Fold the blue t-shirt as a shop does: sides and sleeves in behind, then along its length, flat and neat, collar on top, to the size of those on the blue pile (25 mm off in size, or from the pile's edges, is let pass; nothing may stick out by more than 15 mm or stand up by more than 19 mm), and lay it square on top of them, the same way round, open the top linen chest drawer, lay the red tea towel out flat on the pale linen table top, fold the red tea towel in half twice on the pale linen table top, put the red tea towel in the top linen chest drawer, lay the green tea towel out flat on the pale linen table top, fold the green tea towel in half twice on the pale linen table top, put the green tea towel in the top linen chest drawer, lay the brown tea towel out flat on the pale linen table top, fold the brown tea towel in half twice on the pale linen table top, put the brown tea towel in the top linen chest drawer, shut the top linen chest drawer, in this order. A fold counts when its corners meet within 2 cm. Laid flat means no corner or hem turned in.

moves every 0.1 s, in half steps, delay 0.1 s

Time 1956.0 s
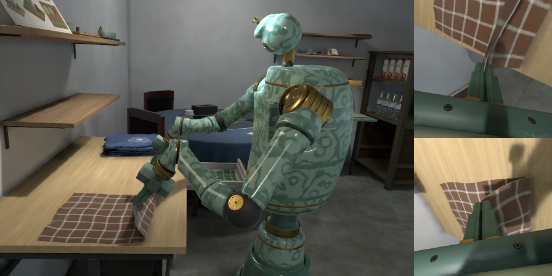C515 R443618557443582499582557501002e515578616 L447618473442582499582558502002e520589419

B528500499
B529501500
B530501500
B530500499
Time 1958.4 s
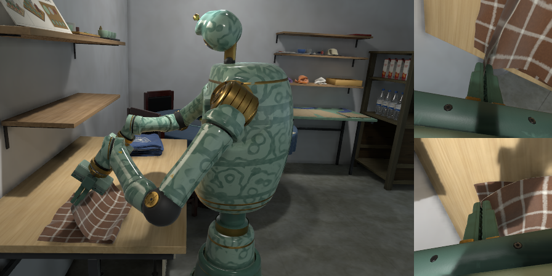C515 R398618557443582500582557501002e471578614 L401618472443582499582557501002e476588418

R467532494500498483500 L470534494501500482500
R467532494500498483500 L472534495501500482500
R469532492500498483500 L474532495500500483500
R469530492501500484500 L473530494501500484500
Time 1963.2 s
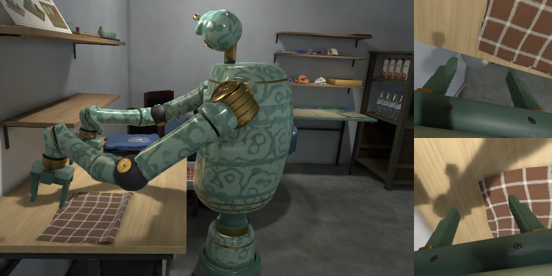C515 R379617552480598500598520502075e450567593 L383617470480598500598520502075e455575433

R548464496500500486500 L541466503498500487500
R548464496500500486507 L543464505500500489508
R547464497500500486500 L543464505501500487500
R544466497500500489500 L538468503501500487500
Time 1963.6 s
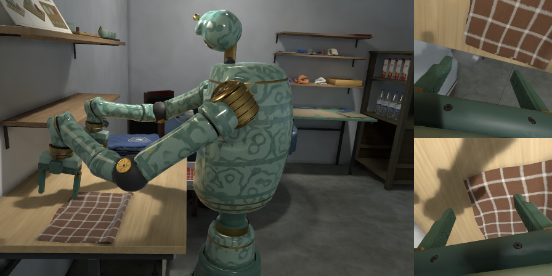C515 R389610551488599500599512502090e450565597 L392610471488599500599512502090e455573430

R528480496500500492500 L524478504500500492500
R510494498
R501498499
hold
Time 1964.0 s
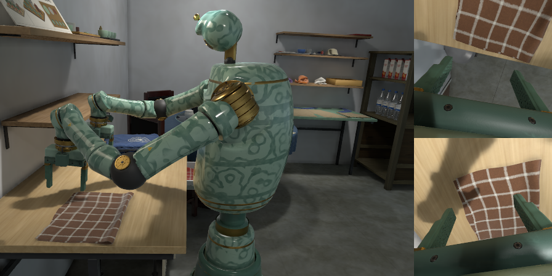C515 R393606551493600500600507502090e450563598 L396606471492600500600508502090e455571429

hold
hold
R511534483500500497500 L509534517500500497500
R520570467 L516570532500500494500
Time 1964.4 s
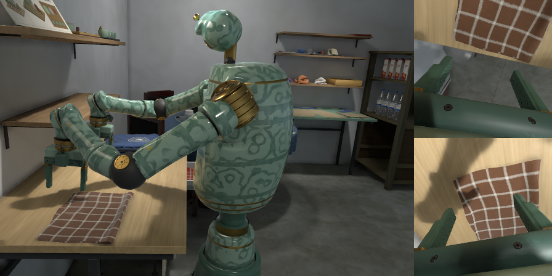C515 R393606551493600500600507502090e450564598 L396606472492600500600508502090e455572430

R524584463501500496500 L519584538500500494500
R522576465500500497500 L516576535500500497500
R519568471498500496500 L515568528500500497500
R518566475498500496500 L515566522501500496500
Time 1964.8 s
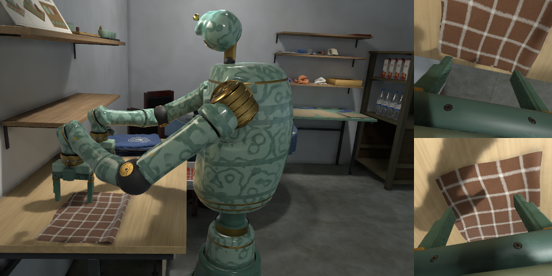C515 R398624543496600500600504502090e453572592 L399623479497600500600503502090e458579437

R511560483500500494500 L510560515501500496500
R507556490 L507556510500500497500
R504550496 L503552506
R501548499 L501548501500500500500
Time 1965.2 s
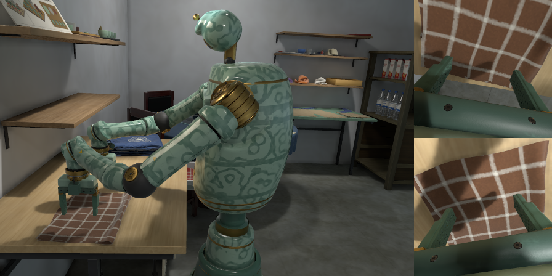C515 R400636540500600500600500502090e455577587 L401636482500600500600500502090e460583441

R500540500 L500540500
R500534500 L500534500
R500526500 L500526500
R501520499 L503520500
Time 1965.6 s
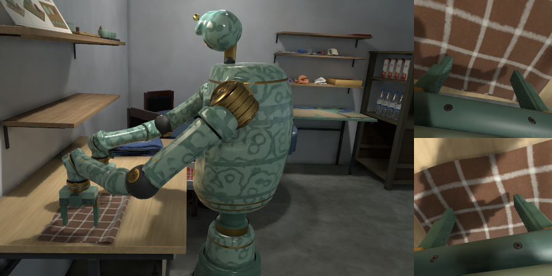C515 R400645540500600500600500502090e456579584 L401645482500600500600500502090e461584443

R500516500 L503516500
R500512500 L500512500
R500508500 L500508500
R500506500 L500504500
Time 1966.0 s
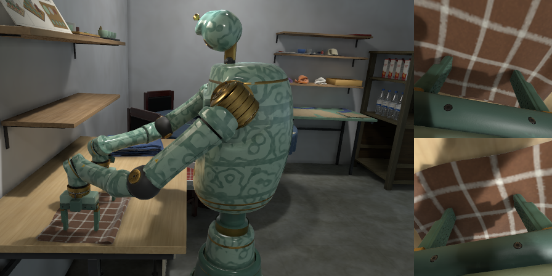C515 R400648540500600500600500502090e456580583 L401648482500600500600500502090e461585443

hold
R503500500
hold
hold
R500500500
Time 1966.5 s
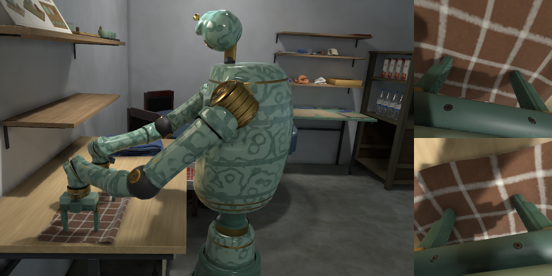C515 R400649540500600500600500502090e457580583 L401649482500600500600500502090e461585443

Le496494496
Le491488489
Le488484486
R499502501500496500500 L506500500500496500500
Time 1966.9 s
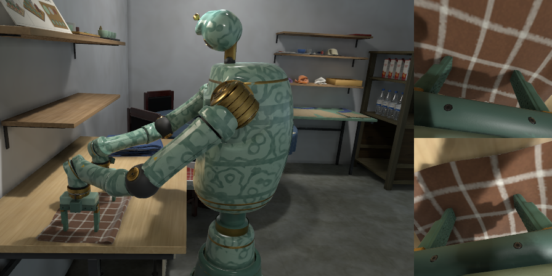C515 R400649540500600500600500502090e456580583 L401649482500600500600500502090e460582442

R496502504500492500500 L513502504500492500500
R494502506500490500500 L519502507500490500500
R492502506500488503500 L519502507500488500500
R492502506500486503500 L519502507500486500500
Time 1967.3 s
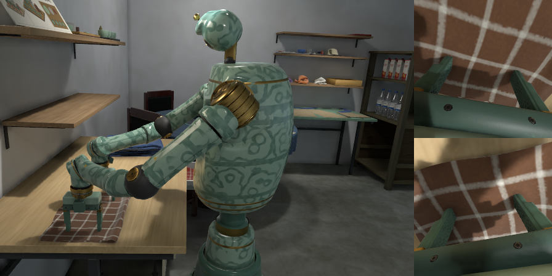C515 R399649540500600500600500509090e456579583 L404649483500600500600500509090e461584440

R492502506501484501500 L521502507500486500500
R492502506501484501500 L523502508500484500500
R492502506501484501500 L524502509500484500500
R490502504499482501500 L527502512500482500500
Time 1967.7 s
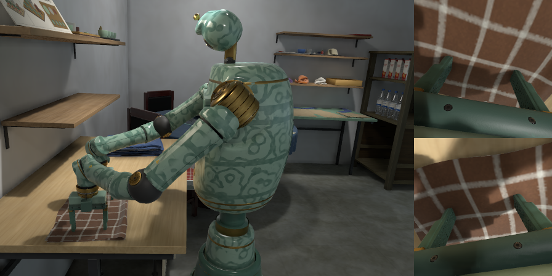C515 R397649541500600500598500520090e455578582 L409649485499600500598500520090e463586439

R490502504499480501500 L527502512500482500500
R489502503500480503500 L527502515500480500500
R489502503500480503500 L529504516500480500500
R489502503501478501500 L529504516499480499500
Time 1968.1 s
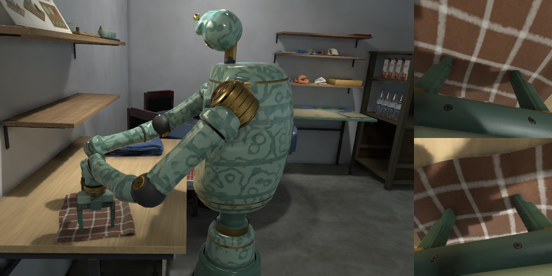C515 R395649542500600500594500534090e454577580 L414649488499600500594500534090e466588438

R489502503501478501500 L530502518499478499500
R489502500500478503500 L532502519500478500500
R489502500500476503500 L533504520500476500500
R490502499499476501500 L532504522500476500500
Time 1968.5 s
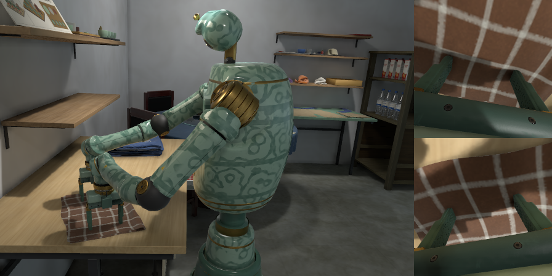C515 R393649542500600501587499549090e453576578 L421649492500600500587500549090e469591439

R489502497499476501500 L532504525500476500500e509510503
R489502497500476503500 L532504525500476500500e509510505
R490502496500474503500 L532504525500476500500
R491502495500474503500 L532504527500476500500
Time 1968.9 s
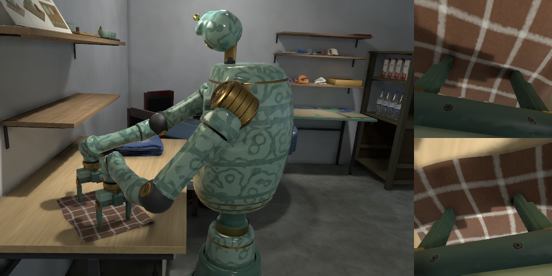C515 R391649542500600500577499563090e452575576 L427649497499600500577500563090e471593440

R491502495499476501500 L530504529500476500500
R493502493499476501500 L530504529499476499500
R494504492500474503500 L529504530499474499500
R494504492500474503500 L529504530500474500500
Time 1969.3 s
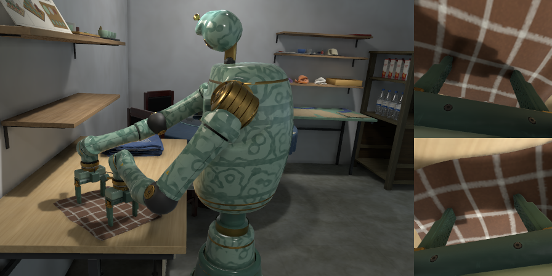C515 R389649540500600500565500576090e451574573 L433649503500600500565500576090e473595444

R494504492499474501500 L529504530500476500500
R496502490499476501500 L528504532500476500500
R497502489499476501500 L525504532500476500500
R498502490499476501500 L524504533500476500500
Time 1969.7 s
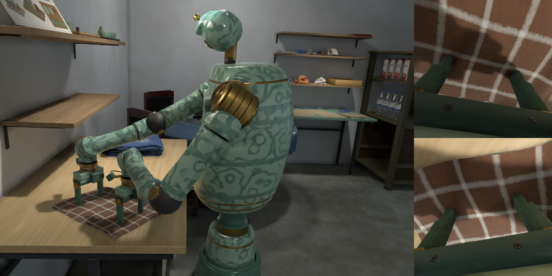C515 R389649538501600500550499586090e450572570 L438648509499600500550500586090e476597448

R500504489499476501500 L522504532500476500500
R500504489500476503500 L522504532500478497500
R501502487499476501500 L521504531500478497500
R501502487499478501500 L518504531500478500500
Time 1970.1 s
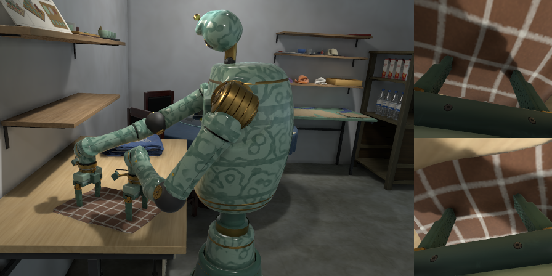C515 R389649536500600501535499594090e450572568 L442648516500600500535500594090e478598454

R501502487499478501500 L518504531500478500500
R503502489499480501500 L518504528500480500500
R504502487499480501500 L516504526500480500500
R505502489499480501500 L513504527500482500500
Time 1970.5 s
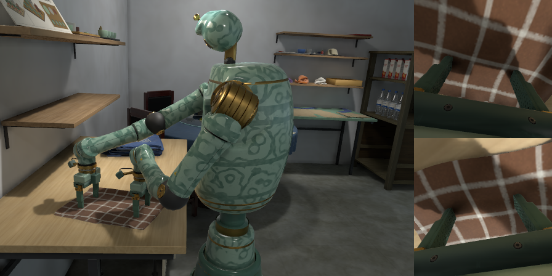C515 R389649534500600501521499598090e450572567 L445648522499600500520500598090e480599459

R505502489499482501500 L513504527501484499500
R504502490497484500500 L512504525501484499500
R505502489499484499500 L511504524500484500500
R505502489500484500500 L510504521500486500500
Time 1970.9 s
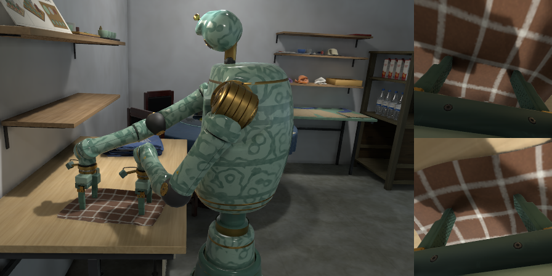C515 R390649532500600501509499600090e450572566 L447648527499600500508500600090e481599464

R505502491499486501500 L509504520501486499500
R504502493499486501500 L508504518501488499500
R506502494497488500500 L508504518500490500500
R504502493497492500500 L506504511500494500500
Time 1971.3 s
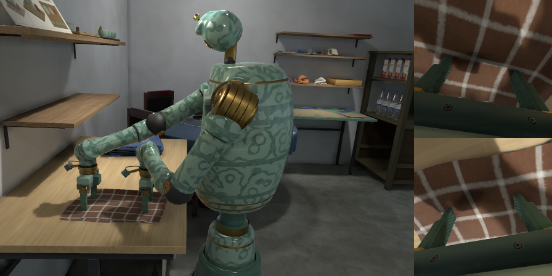C515 R391649531500600501499499600090e451573566 L449648531499600500500500600090e483599467

hold
hold
hold
B498500500
B487500500
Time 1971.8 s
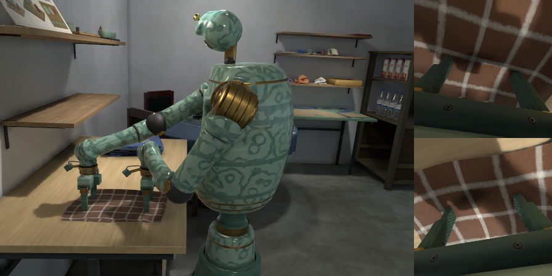C515 R392649530500600501498499600090e451573566 L449648531499600500498500600090e483599468

B471500500
B457500500
B450499500
B450499500
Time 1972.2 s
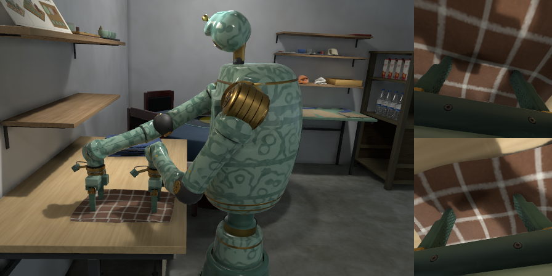C515 R405649530500600501498499600090e467573566 L463648531499600500498500600090e499599468

B456500500
B468500500
hold
hold
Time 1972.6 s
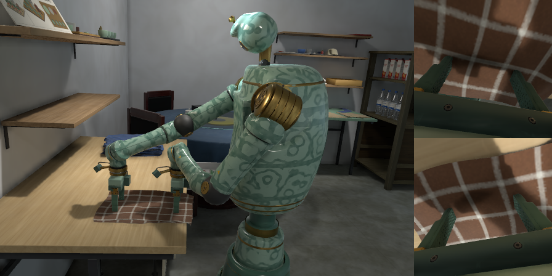C515 R422648531499600500498500600090e480573567 L479648532499600500498500600090e512599468

hold
hold
hold
R500498500500500500500 L500498500
